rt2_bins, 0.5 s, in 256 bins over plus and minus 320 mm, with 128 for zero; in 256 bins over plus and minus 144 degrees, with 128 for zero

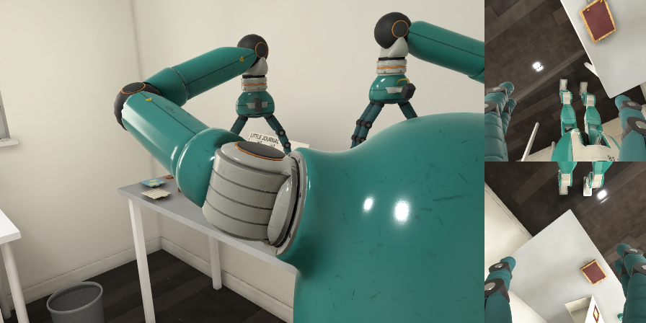R 348 -129 363, 0 1 -100, 0 100 1, 126, tips 0 -75 146, 12 74 147, -12 74 147. L 453 145 344, 0 0 -100, 0 -100 0, 126, tips 0 75 145, 12 -74 147, -12 -74 147. Base. Camera -401 306 539, 96 -14 -24, -16 -99 -6

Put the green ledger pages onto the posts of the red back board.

0 128 128 128 128 128 128 0 128 128 128 128 128 128 128 128 128 128 128 128 128 128 128 0 128 128 128 128 128 128 128 128 128 140 158 122
